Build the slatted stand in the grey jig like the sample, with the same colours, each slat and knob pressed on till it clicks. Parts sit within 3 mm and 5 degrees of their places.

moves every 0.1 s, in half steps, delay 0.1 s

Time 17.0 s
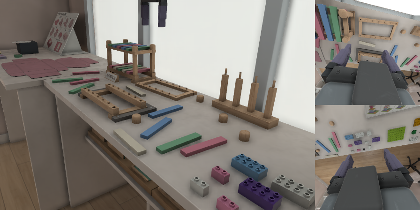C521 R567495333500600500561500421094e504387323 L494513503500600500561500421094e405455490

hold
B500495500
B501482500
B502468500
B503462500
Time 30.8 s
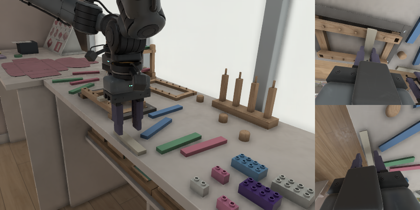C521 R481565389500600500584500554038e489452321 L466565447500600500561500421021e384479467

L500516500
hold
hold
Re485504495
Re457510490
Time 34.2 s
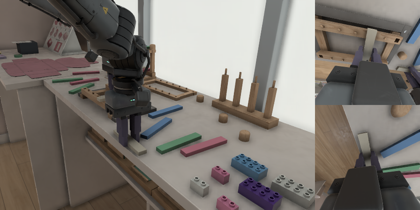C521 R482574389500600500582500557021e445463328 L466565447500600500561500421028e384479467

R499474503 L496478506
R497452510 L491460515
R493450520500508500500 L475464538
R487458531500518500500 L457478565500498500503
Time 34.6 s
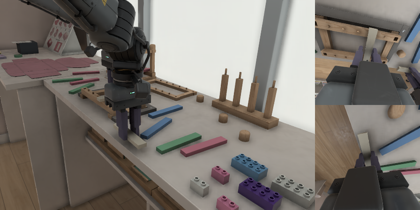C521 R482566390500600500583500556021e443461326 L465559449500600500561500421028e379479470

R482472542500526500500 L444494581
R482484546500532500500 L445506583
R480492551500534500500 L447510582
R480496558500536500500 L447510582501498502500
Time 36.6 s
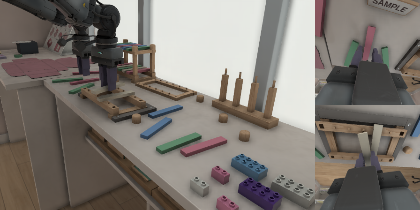C521 R458559452500600500576500435021e443477373 L421565517500600500564500423031e360474460

R481506549500530500500
R486512536500522500500
R492516518500512500500
R498518505
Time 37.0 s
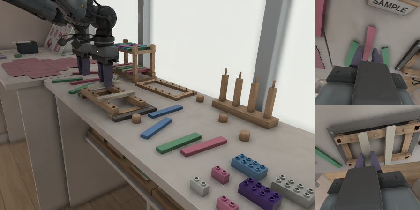C521 R455560461500600500561500421021e440476383 L421565517500600500564500423031e360474460

Re504500494
R500504500
R502502499
hold
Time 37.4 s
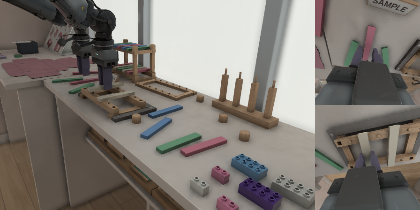C521 R455562462500600500561500420021e440476383 L421565517500600500564500423031e360474461

hold
hold
R500502500
R498506501
R498508501
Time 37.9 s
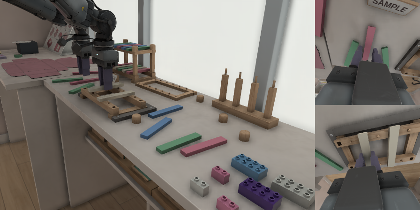C521 R455563462500600500561500420021e440476383 L421565517500600500564500423031e360474461

R497510499
R500512500e503502497
R500514500e507504497
R500512500e506502498
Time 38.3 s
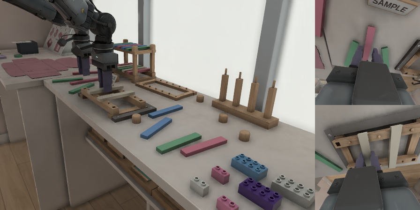C521 R454565462500600500561500420021e440476383 L421565517500600500564500423031e360474461

R500514500e504500500 L500500500
R500516500e503500501
hold
hold
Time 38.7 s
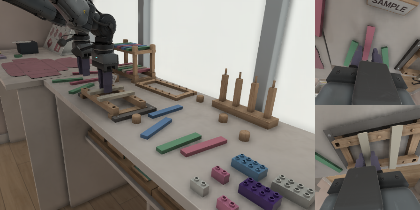C521 R454565462500600500561500420021e442477382 L421565516500600500564500423031e360474461

R500510500 L498522501
R500504500 L498542501
L500540500
R500502500 L500526500
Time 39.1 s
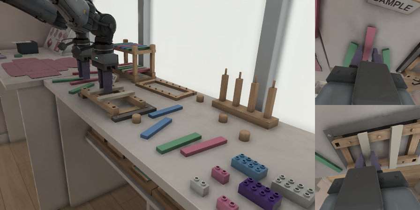C521 R454565462500600500561500420021e442477382 L421571517500600500564500423031e361475464

L499512498
hold
L500500500
R500502500500500500510 L501500502500500500469
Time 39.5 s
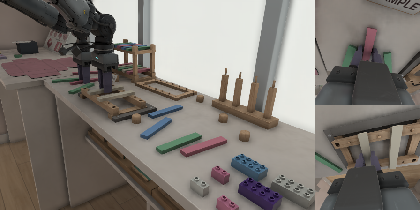C521 R454565461500600500561500420021e442477382 L421574516500600500564500423031e361475464

R500502500500500500507
hold
hold
hold
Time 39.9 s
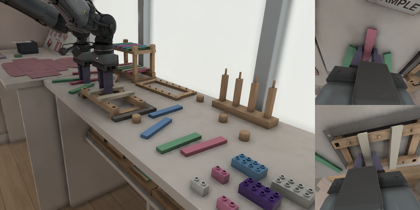C521 R454565461500600500561500421028e442477382 L421574516500600500564500423031e361475464

hold
hold
hold
R500496500 L499496498
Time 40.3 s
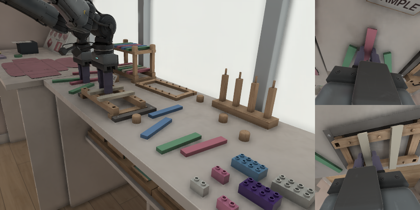C521 R454565461500600500561500420028e442477382 L421574516500600500564500423021e361475464

R505478496 L504474494
R512458487 L510454483
R535462464 L527454455
R556476441500502500503 L545466425500502500500
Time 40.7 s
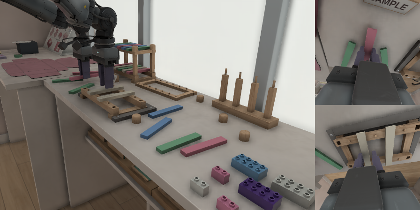C521 R458558458500600500561500420028e445478376 L424566512500600500564500423021e359474460

R567492427500504500500 L554480409
R569502426500504500500 L553488407500502500500
R567506427 L554492409
R569506426500502500500 L555492408500502500500
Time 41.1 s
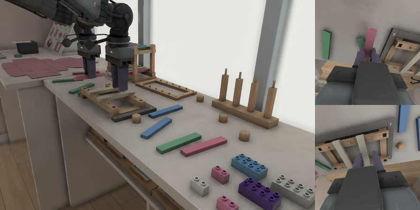C521 R473558442499600500559500419031e444477364 L435562491500600500563500422021e356473464

R571506426499504498500 L555492408498504501500
R569506426499504498500 L553492412
R569506426500504500500 L545492425500502500500
R569504426 L534496445
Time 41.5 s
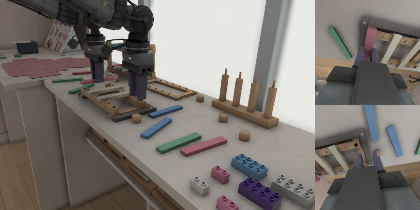C521 R488559425500600500556500417031e437474359 L447560473500600500561501421021e362476470

R568504429500502500500 L517506472
R569506426499504498500 L504512490
R569506426 L502510499
R569506426500502500500
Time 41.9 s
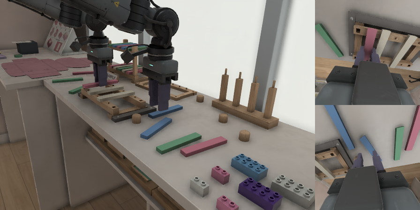C521 R506560407500600500555500416031e433473363 L449562469500600500561500421021e364476470

R570504428500504500500
R570504428
R569506426499504498500
R566506430
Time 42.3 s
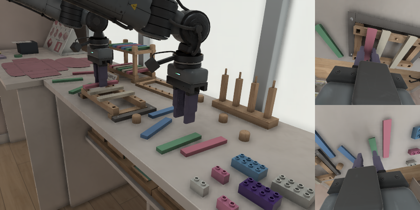C521 R521562391500600500552500415031e437476370 L449562469500600500561500421021e364476470

R551510445498502501500
R535516464
R517516482
R504512494
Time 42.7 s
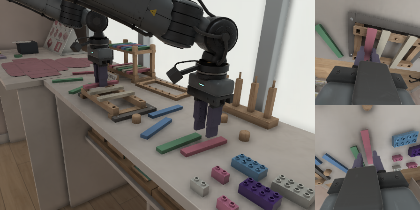C521 R527564384499600500552500415031e444477372 L449562469500600500561500421021e364476470

hold
R501502502
L500500500
hold
hold
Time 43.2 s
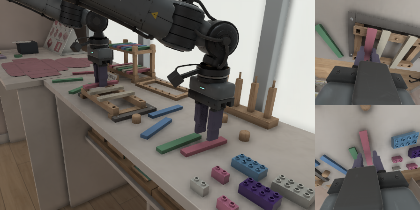C521 R527565384500600500552500415031e444477372 L449562469500600500561500421021e364476470

L500504500
L500508500
L500508500
L502508499
L502510499
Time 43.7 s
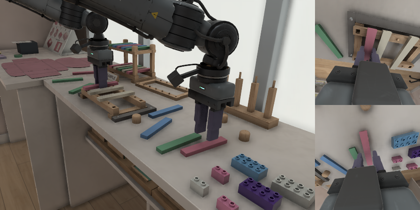C521 R527565384500600500552500415031e444477372 L449564469500600500561500421021e365476470

L500512500
L500512500
L500514500
L500516500
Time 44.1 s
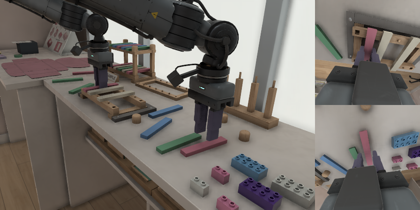C521 R527565384500600500552500415031e444477372 L449565469500600500561500421021e366476469

hold
hold
R500522500 L500510500
R500542500 L500504500
R500538500
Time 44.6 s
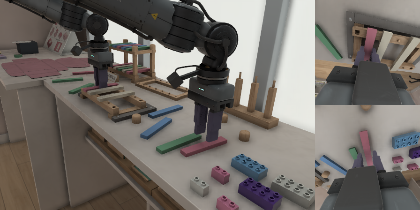C521 R527570384500600500552500415031e446478372 L449565469500600500561500421021e365477469

R500524500 L500502500
R500512500
hold
hold
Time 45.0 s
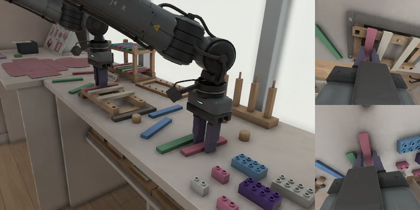C521 R527573384500600500552500415031e447478372 L449565469500600500561500421021e365477469

R500500500500500500469 L500502500500500500510
L500502500500500500507
hold
hold
hold
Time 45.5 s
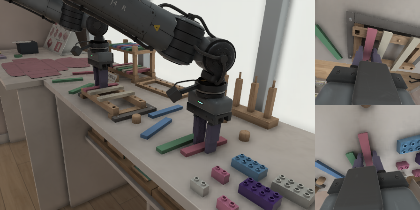C521 R527573384500600500552500415021e447478372 L449565469500600500561500421028e365477469

hold
R500496500 L500496500
R495476504 L495478504
R486454514 L487460510500498500500
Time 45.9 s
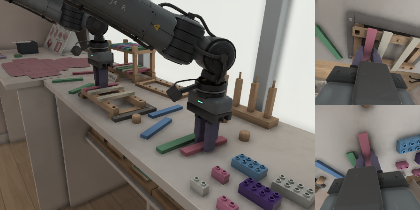C521 R527571385500600500552500415021e446478372 L449563469500600500561500421028e364476470

R461456537500498500500 L471466525500486500500
R438468560500496500500 L459484538500474500510
R425482571500496500500 L448502547500468500500
R424492574500496500500e462488481 L442514554500464500500e465484462
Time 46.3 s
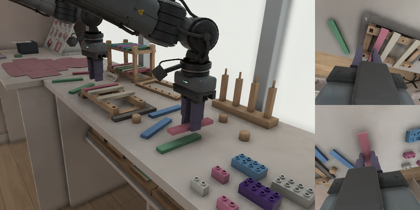C521 R515563396500600499554499416021e436475368 L441559477500600500573500432028e356474466

R424494574501496502500e473490481 L438520555500464500500e472484457
R424494578503496501500 L439518557500466500500
R424494574500496500500 L448516547500470500500
R424494574500496500500 L459514538500476500500
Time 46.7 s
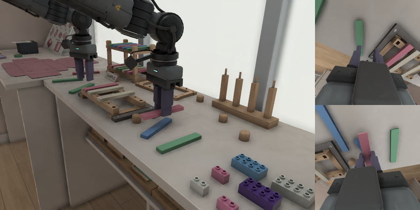C521 R498562413500600500556500417021e432473362 L428563489500600499588500453038e352470455

R427494575500496500500 L477512522502486499500
R425494576500496500500 L492512507
R424494574501494502500 L500508500501500502500
R426494573501494502500
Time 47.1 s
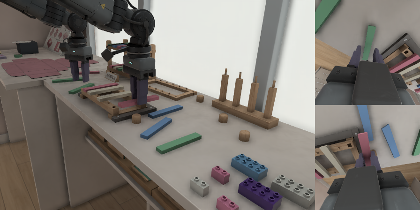C521 R481561429500600500559500419021e437474360 L425565491500600500591500459038e353470453

R441494563
R455498544500498500500
R475506523
R492514507
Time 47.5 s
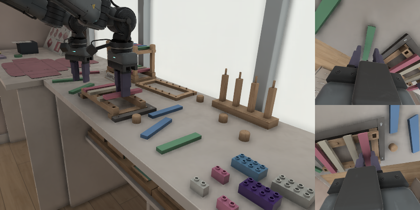C521 R471561440500600500561500420021e441476363 L425565491500600500591500459038e353470454

R500510500
R500504500
hold
R502500499
hold
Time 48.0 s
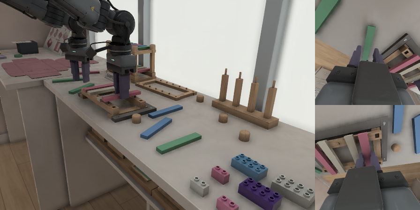C521 R471562440500600500561500420021e440476364 L425565491500600500591500459038e353470454

hold
hold
R500504500
R500506500
R500508500
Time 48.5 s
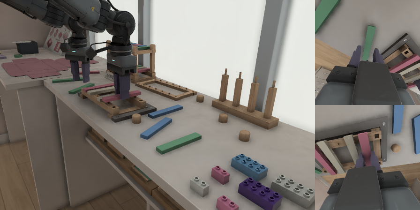C521 R472563439500600500561500420021e439476365 L425565491500600500591500459038e353470454

R500510500
R498512501
R500514500
R500512500
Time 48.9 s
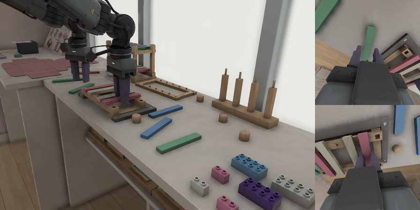C521 R471565439500600500561500420021e439476366 L425565491500600500591500459038e353470454

R500516500
hold
hold
hold
R500508500 L501522502
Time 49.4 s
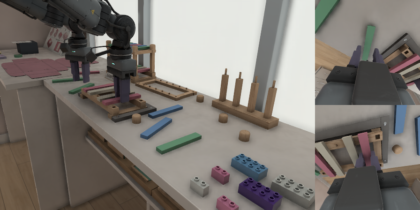C521 R471565439500600500560500420021e439476366 L425565491500600500591500459038e353470454

R500504500 L500542500
R500502500 L500538500
L498526501
hold
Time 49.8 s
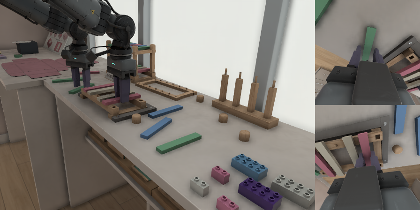C521 R471565439500600500561500420021e439476366 L425573491500600500591500459038e356472455

hold
L500500500
R500502500500500500510 L500502500500500500462
R500502500500500500507
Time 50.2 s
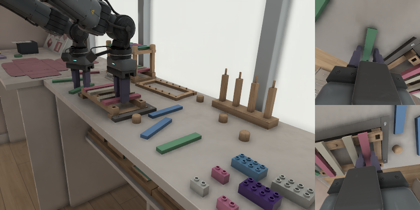C521 R471565439500600500561500420021e439476366 L425574491500600500591500459038e357472455

hold
hold
hold
hold
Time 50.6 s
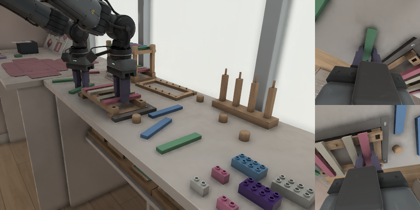C521 R471565439500600500561500420028e438476366 L425574491500600500591500459021e357472455

hold
hold
R504488500 L501484497
R512466502 L504458494
R535454505500500500504 L520442481500506500500
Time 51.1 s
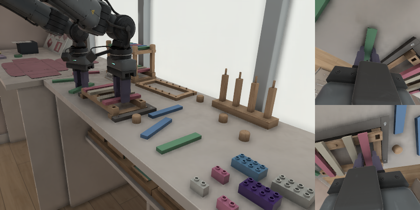C521 R472563439500600500561500420028e440476364 L425571491500600500591500459021e355471454

R567460510 L542440459500518500500
R594468514 L562454440500526500500
R601470515500502500500 L572474427500528500500
R599470516 L576486422500528500500
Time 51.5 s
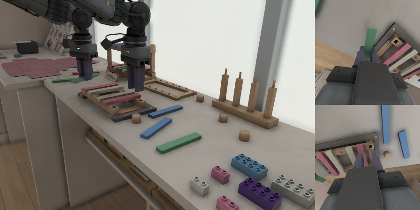C521 R491554442500600500560500420032e448478368 L437559479500600501583500444021e354473464

R597472515 L575490420498530501500
R599472514500502500500 L575488420497530499500
R600472513 L575488420497530499500
R599472514 L565498432500526500500
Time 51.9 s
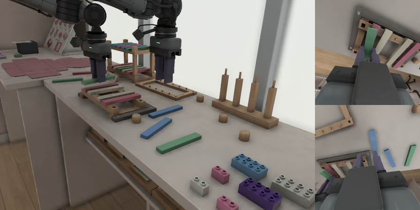C521 R512548445500600500559500419032e458479377 L454557461500600500568500426021e368477471

R599472514500502500500 L546516453500518500500
R597472515 L524526475497510499500
R596472513 L508524488
R596472513 L499516498500500500500
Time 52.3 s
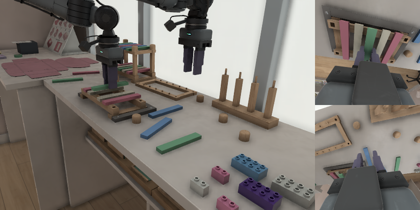C521 R531542448499600500559500419032e470478387 L460561454500600500561500421021e376478469

R597472515499502498500
R585478513 L501502502
R564492508
R536506503
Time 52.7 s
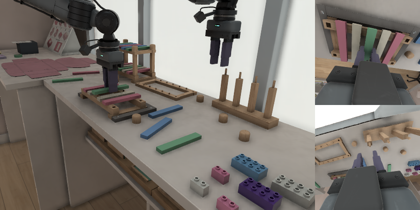C521 R551537451500600500558500418032e482474396 L461562454500600500561500421021e376479469

R512510502
R500508500
R500504500
hold
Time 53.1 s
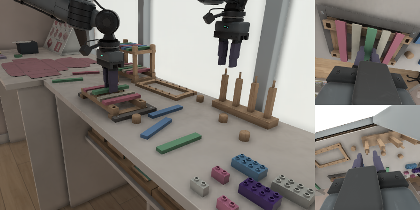C521 R554538451500600500558500418032e483473397 L460562454500600500561500421021e376479469

hold
hold
L499504498
L499508498
L500510500
